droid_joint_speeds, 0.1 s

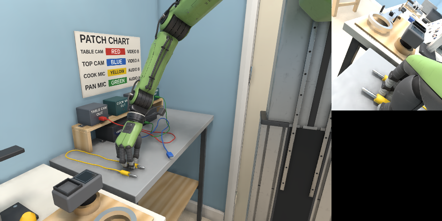R joints -54 53 73 17 54, 124 -510 816, -1 1 -100, 100 -2 -1, 10, tips 15 32 125, 24 58 126, 6 58 126, -10 40 66. Torso joints 866. Base. Camera 605 -177 1174, -88 -38 -29, -40 92 -1

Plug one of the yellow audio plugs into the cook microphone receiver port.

[-0.37, 0.51, 0.18, 0.29, 0.49, 1.00, 0.004, 0.032, -0.009, 0.001, -0.013, -0.005, 0.000, -0.020, -0.003, 0.000, 0.000, 0.000, 0.001, 0.000, 0.000, 0.00]
